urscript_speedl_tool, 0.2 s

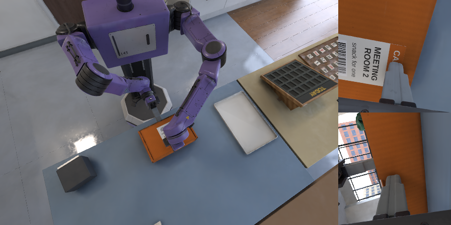R -26 774 277, 45 25 -86, -12 97 23, 0. L 44 742 145, 0 100 0, 47 0 -89, 0. Base. Camera 835, 3 93 38, 100 -4 0

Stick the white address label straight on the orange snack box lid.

speedl(in_tool([0.002, -0.002, 0.008, 0.00, 0.00, 0.00]), a=5) # right
rq_move(254) # right
speedl(in_tool([0.000, -0.063, 0.007, 0.00, 0.00, 0.00]), a=5) # left
rq_move(255) # left
set_base([0.000, 0.000, 0.00])
